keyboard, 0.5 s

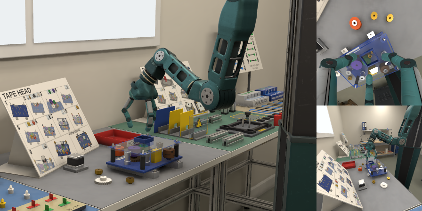R -43 410 1797, 0 100 1, 100 0 -10, 69, tips 0 -43 152, 37 22 152, -37 21 153. Base. Camera 1401, 0 19 98, 100 -3 0

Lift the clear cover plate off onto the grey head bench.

> d3 f37 s2 x1
